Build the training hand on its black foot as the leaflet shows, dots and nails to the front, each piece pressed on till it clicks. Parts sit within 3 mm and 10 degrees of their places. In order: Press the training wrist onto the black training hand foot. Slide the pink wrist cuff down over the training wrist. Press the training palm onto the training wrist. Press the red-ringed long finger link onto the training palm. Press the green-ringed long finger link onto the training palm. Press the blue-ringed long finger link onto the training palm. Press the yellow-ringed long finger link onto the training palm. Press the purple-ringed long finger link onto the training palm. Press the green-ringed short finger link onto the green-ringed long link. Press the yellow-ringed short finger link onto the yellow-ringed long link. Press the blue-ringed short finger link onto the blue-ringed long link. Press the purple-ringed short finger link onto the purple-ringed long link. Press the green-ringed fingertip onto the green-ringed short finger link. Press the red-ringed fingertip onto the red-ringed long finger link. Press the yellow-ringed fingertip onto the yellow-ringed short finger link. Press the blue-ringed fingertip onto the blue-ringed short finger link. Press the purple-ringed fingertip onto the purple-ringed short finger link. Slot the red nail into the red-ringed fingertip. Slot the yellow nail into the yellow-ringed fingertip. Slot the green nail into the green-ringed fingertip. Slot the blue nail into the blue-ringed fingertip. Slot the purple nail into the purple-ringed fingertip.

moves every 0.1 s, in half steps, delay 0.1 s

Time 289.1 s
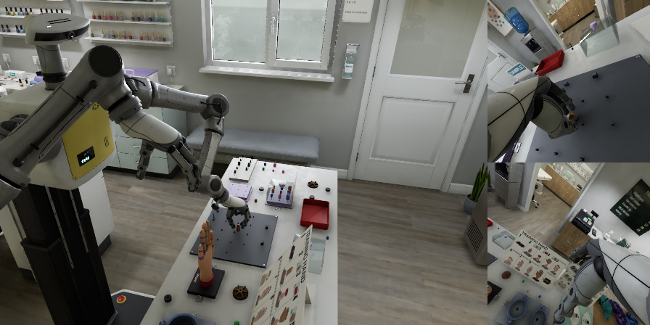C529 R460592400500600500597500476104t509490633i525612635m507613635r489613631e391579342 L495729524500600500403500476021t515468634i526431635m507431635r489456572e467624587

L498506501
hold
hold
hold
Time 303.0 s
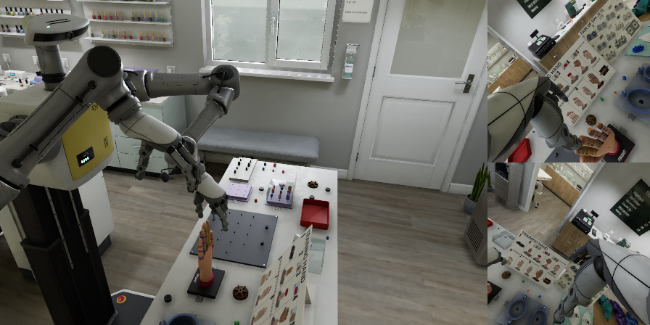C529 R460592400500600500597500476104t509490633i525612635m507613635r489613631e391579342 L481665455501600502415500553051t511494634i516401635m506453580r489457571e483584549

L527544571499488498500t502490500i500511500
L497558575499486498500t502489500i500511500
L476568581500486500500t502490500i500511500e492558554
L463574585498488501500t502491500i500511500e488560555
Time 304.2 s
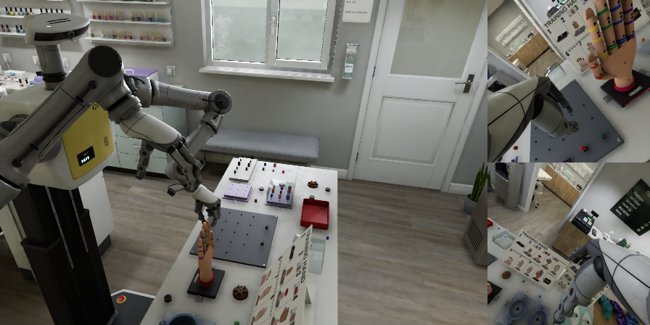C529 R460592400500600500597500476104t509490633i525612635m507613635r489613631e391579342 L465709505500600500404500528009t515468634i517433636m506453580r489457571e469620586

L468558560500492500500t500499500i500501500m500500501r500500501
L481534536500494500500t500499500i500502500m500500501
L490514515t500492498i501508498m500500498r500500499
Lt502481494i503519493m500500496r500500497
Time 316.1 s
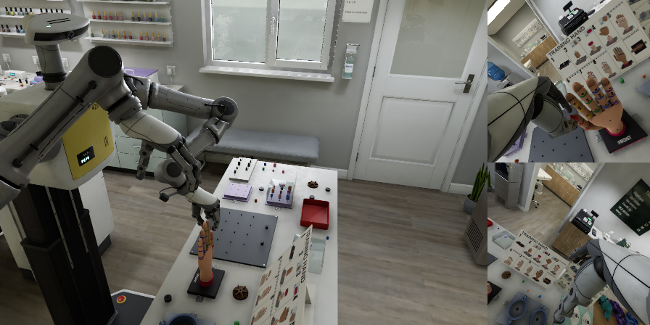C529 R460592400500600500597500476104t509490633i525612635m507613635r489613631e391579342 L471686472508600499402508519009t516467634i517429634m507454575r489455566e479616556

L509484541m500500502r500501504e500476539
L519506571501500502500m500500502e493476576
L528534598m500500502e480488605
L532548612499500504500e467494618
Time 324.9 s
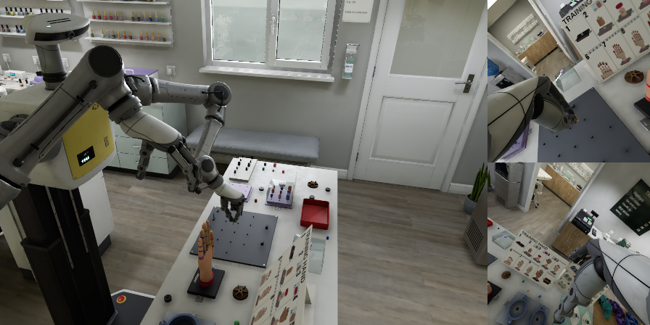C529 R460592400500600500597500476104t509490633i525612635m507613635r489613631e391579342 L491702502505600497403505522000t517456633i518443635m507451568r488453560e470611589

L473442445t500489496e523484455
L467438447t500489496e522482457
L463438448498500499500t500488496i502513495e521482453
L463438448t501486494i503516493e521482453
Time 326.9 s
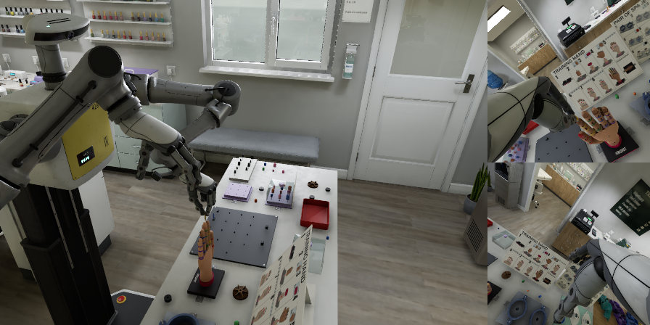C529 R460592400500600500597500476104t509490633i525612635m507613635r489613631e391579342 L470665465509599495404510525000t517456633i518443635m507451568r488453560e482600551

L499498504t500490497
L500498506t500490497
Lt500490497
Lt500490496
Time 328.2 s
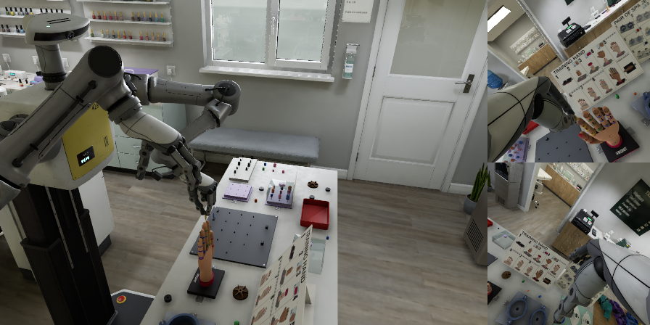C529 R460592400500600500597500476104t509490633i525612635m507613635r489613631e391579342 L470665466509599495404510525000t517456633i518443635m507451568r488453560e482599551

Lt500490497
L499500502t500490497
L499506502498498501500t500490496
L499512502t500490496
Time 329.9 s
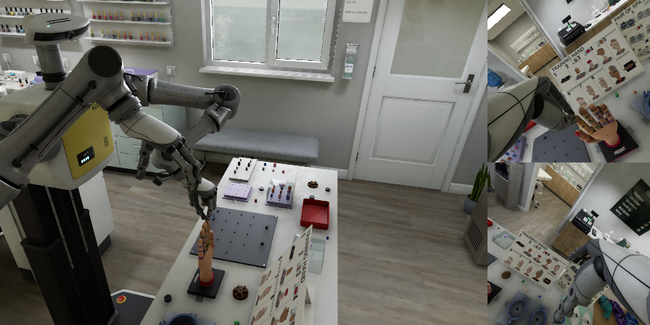C529 R460592400500600500597500476104t509490633i525612635m507613635r489613631e391579342 L470670466509599494403510524000t517456633i518443635m507451568r488453560e482604551

L499514502t501486495i502516493e499504498
L499514502t502483494i503518492
L499514504t502481492i504521490
Lt502478491i505523489
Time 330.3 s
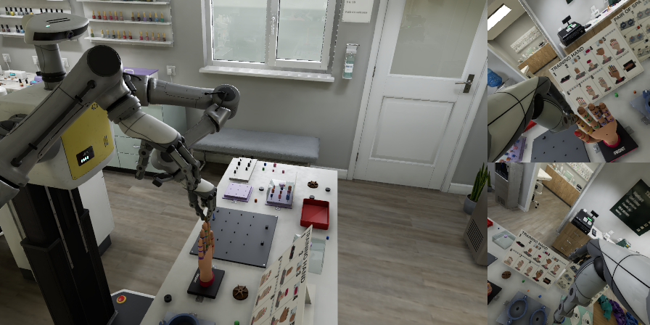C529 R460592400500600500597500476104t509490633i525612635m507613635r489613631e391579342 L470671465509599493403511524000t518456633i518443635m507451568r488453560e482604551

Lt502476490i505526487
Lt502476490
Lt502476490
L501510502t502477489
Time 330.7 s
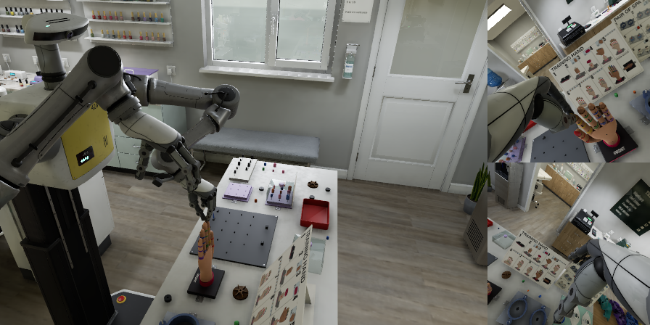C529 R460592400500600500597500476104t509490633i525612635m507613635r489613631e391579342 L470671466509599493403511524000t518455633i518443635m507451568r488453560e482604551

L501506502t502477489
L499502504t502477489
L499498504t502477490
L499496502t502477490
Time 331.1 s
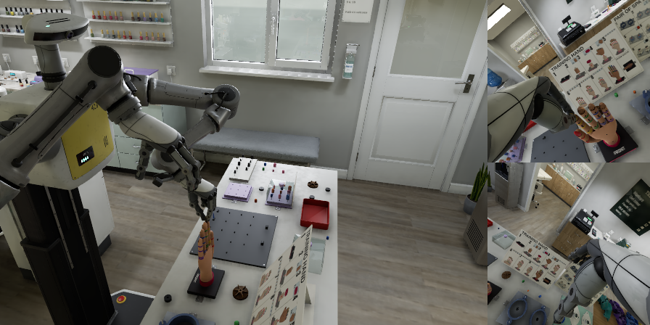C529 R460592400500600500597500476104t509490633i525612635m507613635r489613631e391579342 L470671466509599494403510524000t518455633i518443635m507451568r488453560e482604551

Lt502476489
Lt502479491i504523488
Lt501487496i503515494m500500499
Lt500491497i501511495
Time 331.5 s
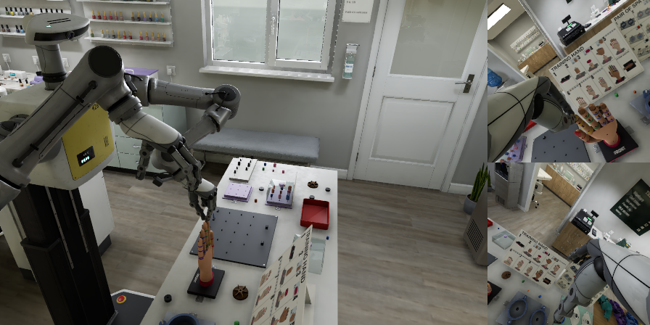C529 R460592400500600500597500476104t509490633i525612635m507613635r489613631e391579342 L470670466509599494403510524000t518456633i519444635m507451568r488453560e482603551

Lt500495499i500506498
L499500502t500499500i499501500m500500501
Lt500500499i501500500m500500501
L499502502t500500499i500500499
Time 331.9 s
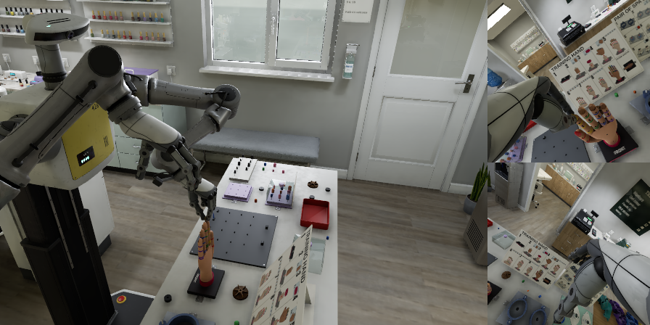C529 R460592400500600500597500476104t509490633i525612635m507613635r489613631e391579342 L470670466509599494403510524000t517457634i518442636m507451567r488453560e482603551

Lt500500499i499500499
Lt500501500i500499500
L499498502t499505500i499495500
L499496502t499508500i499491500m500499504r500502505
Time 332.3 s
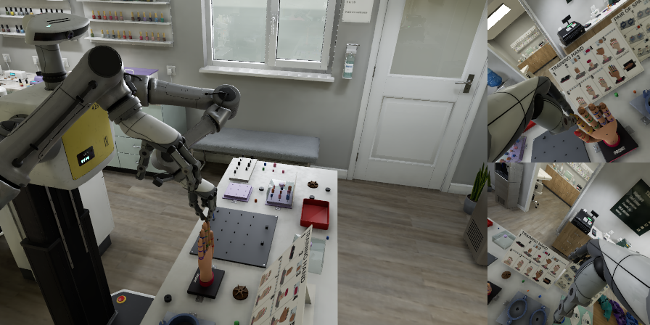C529 R460592400500600500597500476104t509490633i525612635m507613635r489613631e391579342 L470671466509599494403510524000t517459633i518440635m507451568r488453560e482604551

L499492502t499508501i499493500m500501507r501503507
L499490504t499504501m500503507r501503507
L500490508t500501501m500501506r500501506
L502492516501500502500t500499500i499500500m500499504r500501504
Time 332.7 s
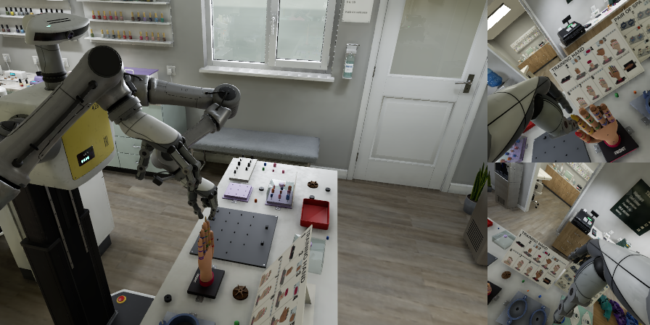C529 R460592400500600500597500476104t509490633i525612635m507613635r489613631e391579342 L470669466509599494403510524007t516466634i517433635m507453575r489456567e482603551

L510518528502502501500m500499504r500500503
L518562543503504503500e492522548
L517594556503506503500e486540557
L508604562503506503500e483548560
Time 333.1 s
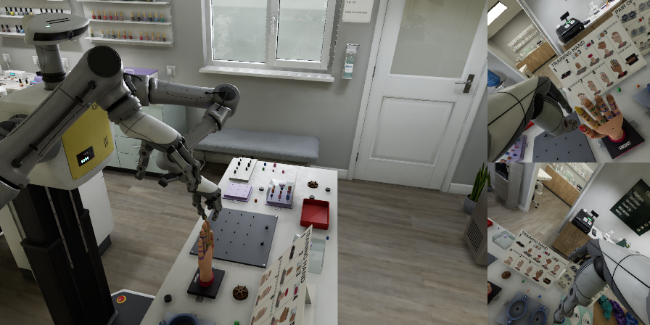C529 R460592400500600500597500476104t509490633i525612635m507613635r489613631e391579342 L473680473507600496404507526006t516465634i517433635m507453579r489456571e480606560

L492602564503506503500e478556558
L478594564503504505500e477554552
L463590562502504506500e475552546
L451588563501504504500e472554543
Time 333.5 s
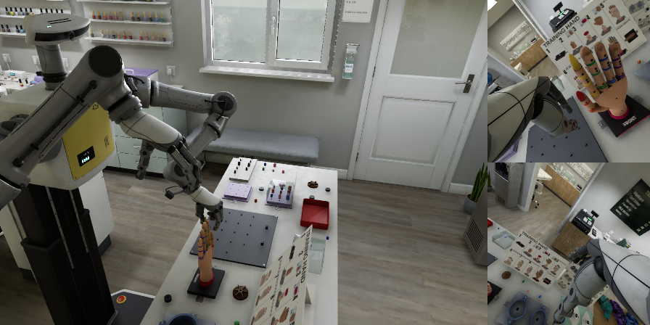C529 R460592400500600500597500476104t509490633i525612635m507613635r489613631e391579342 L471698485504600498405504529006t516465634i517433635m507453580r489456571e477615568

L446582562503506503500e469554537
L446578560503506503500e469550537
L457560547501504504500e475536530
L473536530
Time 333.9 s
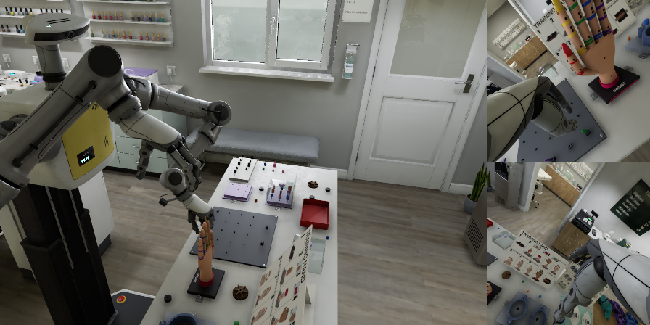C529 R460592400500600500597500476104t509490633i525612635m507613635r489613631e391579342 L460715497501600500406501533006t516465634i517433635m507453580r489456571e471626577

L489514513
hold
L498500501
hold
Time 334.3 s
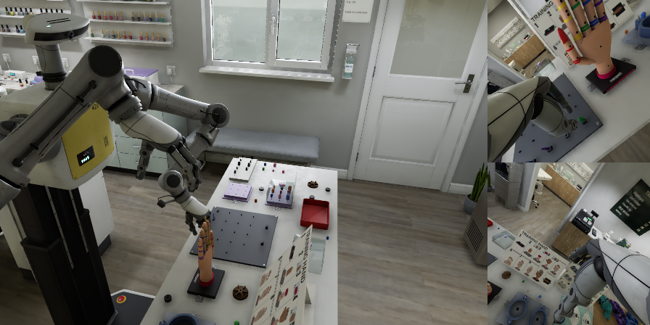C529 R460592400500600500597500476104t509490633i525612635m507613635r489613631e391579342 L458718499500600500406501533006t516465634i517433635m507453580r489456571e468629579

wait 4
L498502501
L498506499
L499518496500502500500
L498530494
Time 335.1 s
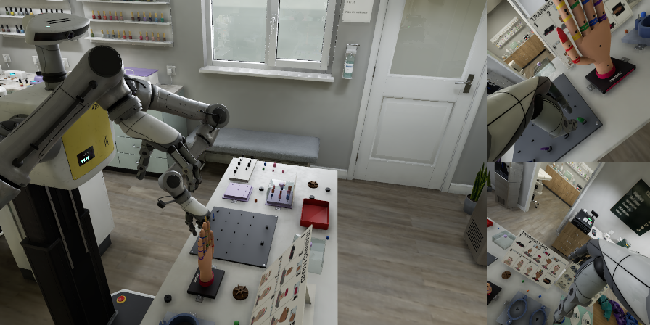C529 R460592400500600500597500476104t509490633i525612635m507613635r489613631e391579342 L458719499500600500406500533006t516465634i517433635m507453580r489456571e468631579

L499534496e496518486
L498530501e499512488
L499518502e498508494
L499508502
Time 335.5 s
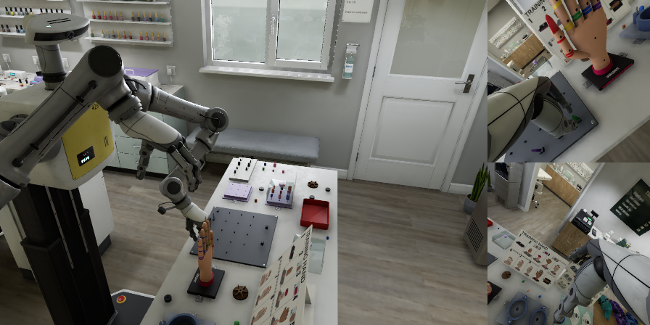C529 R460592400500600500597500476104t509490633i525612635m507613635r489613631e391579342 L458726498500600500406500534006t516465634i517433635m507453580r489456571e467634577

hold
hold
Lt500499500i500501500
Lt501496500i501504500
hold
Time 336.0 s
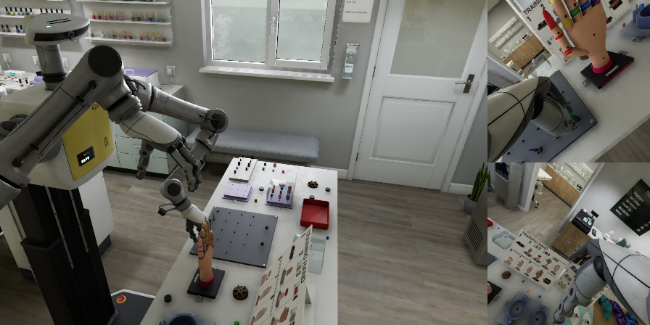C529 R460592400500600500597500476104t509490633i525612635m507613635r489613631e391579342 L458726498500600500406500534005t516464634i517434635m507453580r489456571e467634577

Lt501496500i501504500
Lt501496500i500504500
Li500504500
Lt501496500i500504500
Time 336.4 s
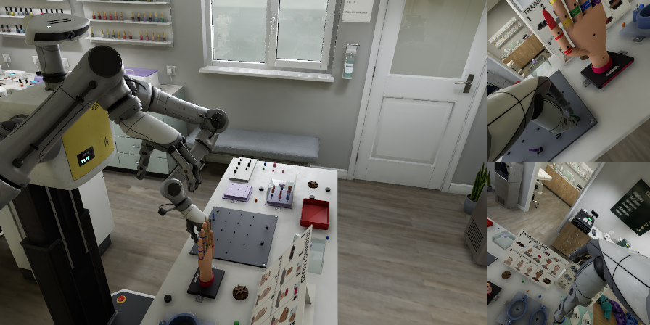C529 R460592400500600500597500476104t509490633i525612635m507613635r489613631e391579342 L458726498500600500406500534000t517459634i517440635m507453580r489456571e467634577

Lt500496500i500504500
Li501504500
L498498501t500496498i501505498
L498494501t501486494i503515493m500500498r500500498
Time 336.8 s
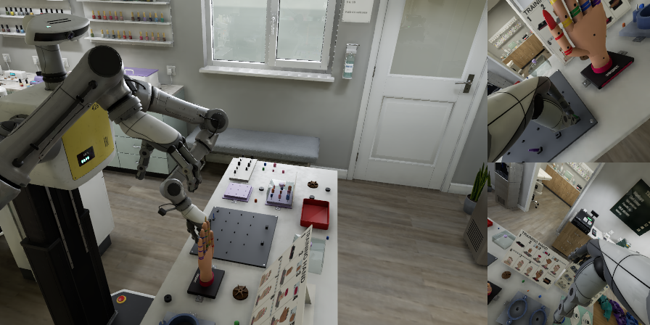C529 R460592400500600500597500476104t509490633i525612635m507613635r489613631e391579342 L458726498500600500406500534000t517457635i518442636m507453580r489456571e467634577

L498488501t503476489i505524488m500500496r500500497
L499482502t503474488i505525487r500500497
L499474502t503475488m500500497r500500497
L496468501t503475489m500500497r500500497
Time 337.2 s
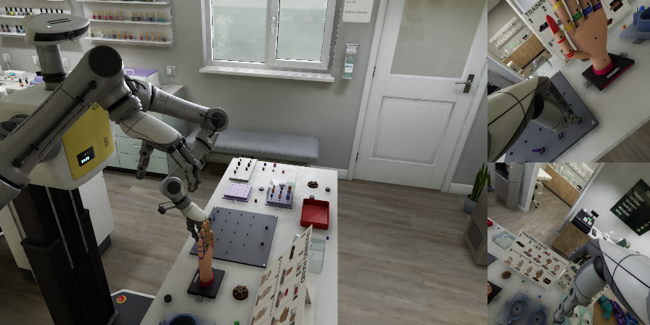C529 R460592400500600500597500476104t509490633i525612635m507613635r489613631e391579342 L458723498500600500406500534000t518456633i518443635m507452576r489456568e468632578

L498472501t502475489m500500497r500500497
L498482501t502476489m500500497r500499497
L499492502t502475489m500500497r500499497e507488494
L499496502t502475489m500500497r500499497e505492495
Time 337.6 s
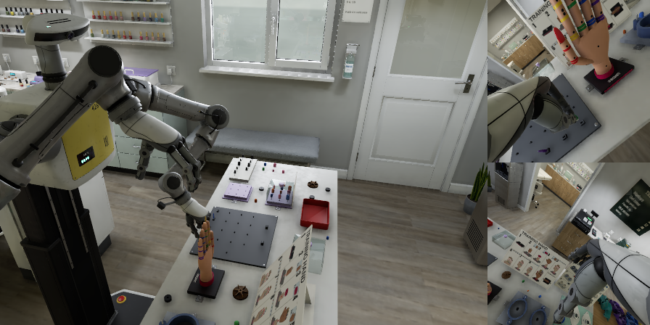C529 R460592400500600500597500476104t509490633i525612635m507613635r489613631e391579342 L458719498500600500406500534000t518456633i518443635m507452572r489455564e469630578

Lt502475489m500500497r500499497
Lt502476489m500500497
L498498501t502475488m500499498r500499498
L500494500t502475488r500499499
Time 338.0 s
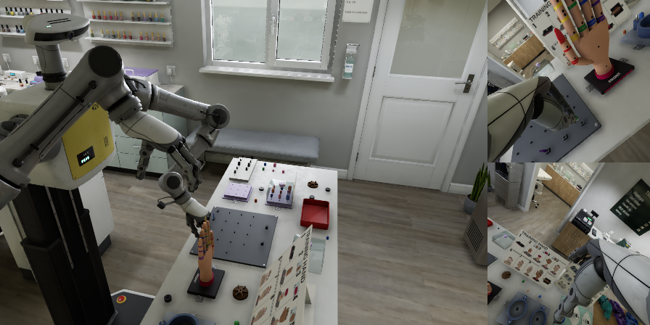C529 R460592400500600500597500476104t509490633i525612635m507613635r489613631e391579342 L458719498500600500406500534000t518456633i518443635m507452568r489454561e469630578

L503488495t502475488
L515468486500498500500t502476489
L525448477t502476489e520464482
L532434471501496498500t502476489e527452476
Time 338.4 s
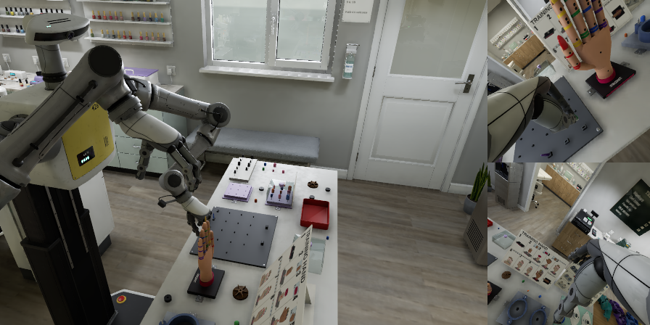C529 R460592401500600500597500476104t509490633i525612635m507613635r489613631e391579342 L461713495500600499406500533000t518455633i518443635m507451568r489454560e471626577

L532430466t502476489e526450474
L534426464499496498500t502476489e525448477
L534426466t502476489e523446477
L535426468499496498500t502476489e521444478
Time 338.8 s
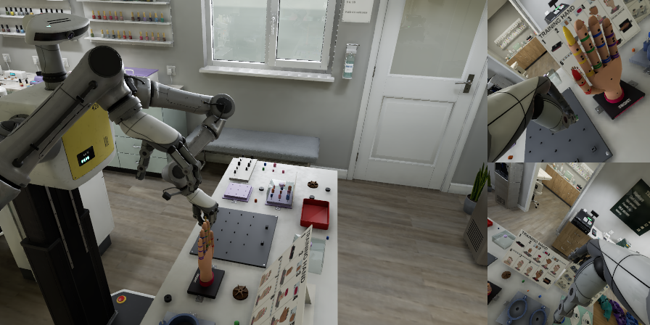C529 R460592400500600500597500476104t509490633i525612635m507613635r489613631e391579342 L468698488501600500405501531000t518455633i518443635m507451568r489454560e476615572

L535426468t502476489e519442476
L534426466499498498500t502476489i505525487e516444475
L534426466499496498500t502476489e514446476
L534426466t502476489e512446476
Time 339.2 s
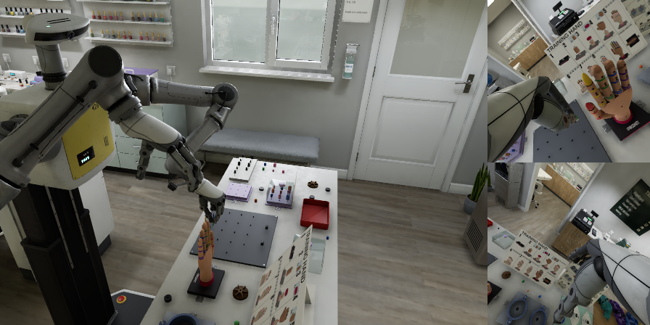C529 R460592400500600500597500476104t509490633i525612635m507613635r489613631e391579342 L476683481502600499404503529000t518455633i518443635m507451568r489454560e479604567

L534428466499496498500t502476489e512442474
L532430466t502476489
L527432468499498498500t502476489
L517440471499498498500t502476489
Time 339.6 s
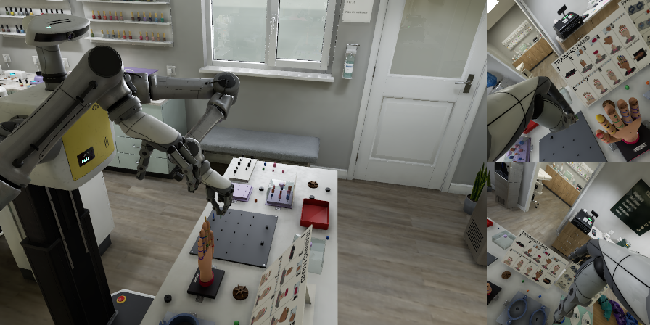C529 R460592400500600500597500476104t509490633i525612635m507613635r489613631e391579342 L483669473503600499404503527000t518455633i518443635m507451568r489454560e481593562

L504448470499496498500t502476489
L485456467t502476489e505470457
L467464463499496498500t502476489
L445478465t502476489
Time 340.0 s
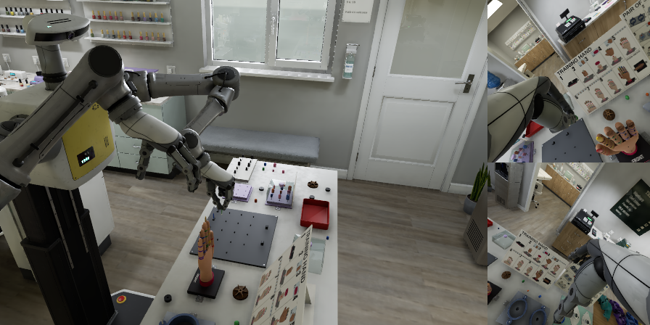C529 R460592400500600500597500476104t509490633i525612635m507613635r489613631e391579342 L482660467504600499403504525000t518455633i518443635m507451568r489454560e482588557

L429494467500496500500t502476489
L435506474t502476489
L452518484499498498500t502476489
L474518495t502476489e501514473
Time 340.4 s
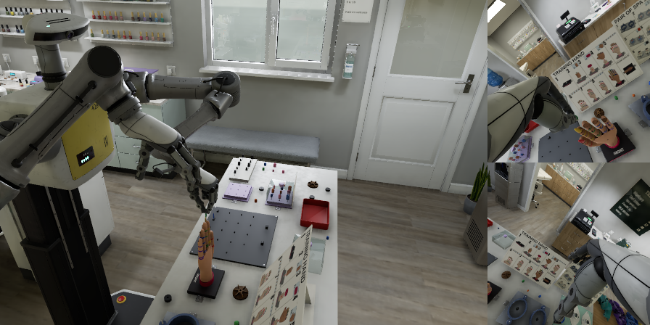C529 R460592400500600500597500476104t509490633i525612635m507613635r489613631e391579342 L469660460505600499403505522000t518455633i518443635m507451568r489454560e483591543

L490514501500500500500t502476489
Lt502476489
Lt502476489
Lt502476489
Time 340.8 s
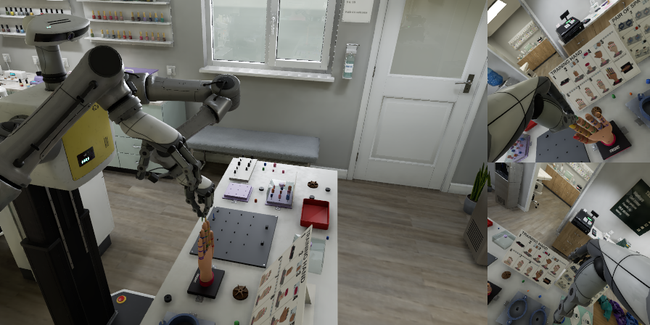C529 R460592400500600500597500476104t509490633i525612635m507613635r489613631e391579342 L468662460505600499403505522000t518455633i518443635m507451568r489454560e483591541

Lt502476489
Lt502476489
Lt502476489
Lt502476489
Lt502476489
Lt502476489
Lt502476489
Lt502476489
Lt502476489
L499500502t502476489
L499502504499498498500t502476489
L499508504t502476489
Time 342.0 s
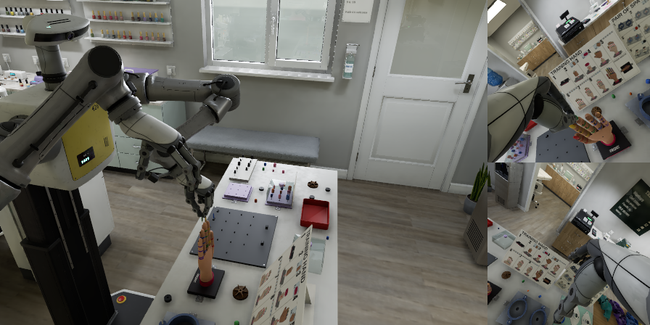C529 R460592400500600500597500476104t509490633i525612635m507613635r489613631e391579342 L468663460505600499403505522000t518455633i518443635m507451568r489454560e483592541

L499514504499498498500t502476489
L499516504t502476489
L499516502t502476489
L499510502t502476489
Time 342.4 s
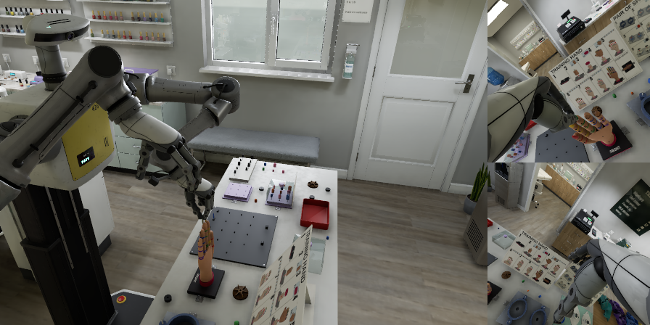C529 R460592400500600500597500476104t509490633i525612635m507613635r489613631e391579342 L468666460506600499402506521000t518455633i518443635m507451568r489454560e483594540

L499506502t502476489
Lt502476489
Lt502476489
Lt502476489
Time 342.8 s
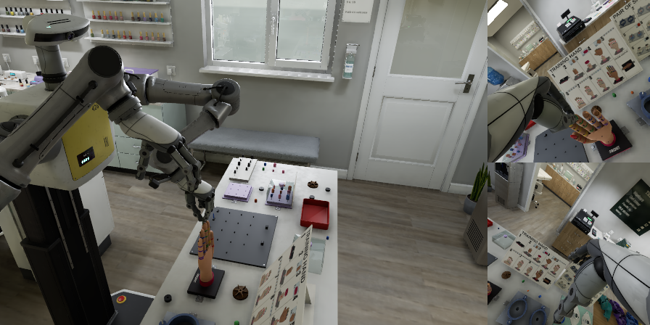C529 R460592400500600500597500476104t509490633i525612635m507613635r489613631e391579342 L468667460506600499402506521000t518455633i518443635m507451568r489454560e483595540

Lt502476489
Lt502476489
L499500502t502476489
L499504502t502476489
L499508502t502476489
L497512503t502476489
L497514505t502476489
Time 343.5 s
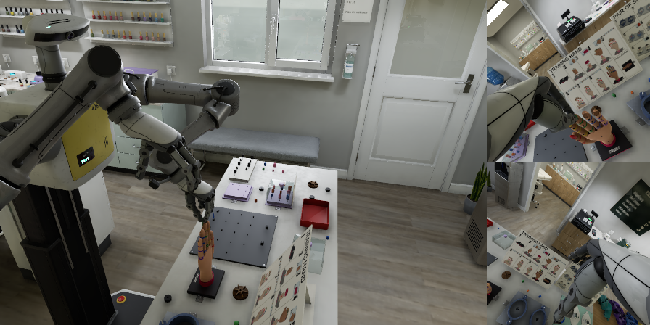C529 R460592400500600500597500476104t509490633i525612635m507613635r489613631e391579342 L468668460506600499402507521000t518455633i518443635m507451568r489454560e483596540

L499516504500500500500t502476489
Lt502476489
Lt502476489
Lt503476489
Lt503476489
Lt503476489
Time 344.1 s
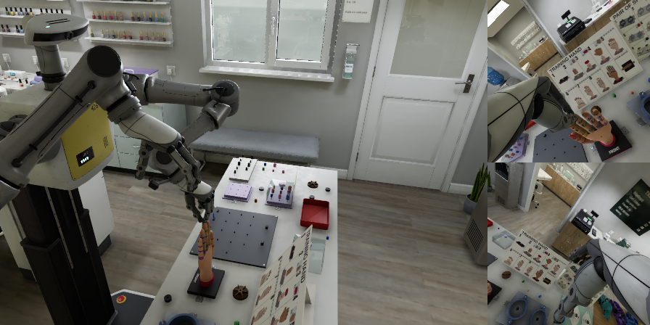C529 R460592400500600500597500476104t509490633i525612635m507613635r489613631e391579342 L468668460507600498402507521000t518455633i518443635m507451568r489454560e482597541

L499508504t503476489
L499504504t503476489
L499500502t503476489
L499496502t503476488
